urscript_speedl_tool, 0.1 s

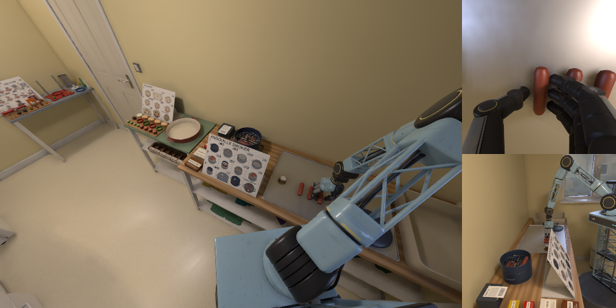R 574 902 454, 0 100 0, -89 0 46, 35, tips 0 -30 176, 30 28 178, 0 28 178, -30 28 179. Base. Camera 933, 0 74 67, 100 0 0

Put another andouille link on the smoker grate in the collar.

speedl(in_tool([0.000, 0.000, 0.000, 0.00, 0.00, 0.00]), a=5)
rq_move(210)
set_thumb([0.000, 0.031, 0.000])
set_index([0.000, -0.030, 0.000])
set_middle([0.000, -0.026, 0.000])
set_ring([0.000, -0.030, 0.000])
set_base([0.000, 0.000, 0.00])
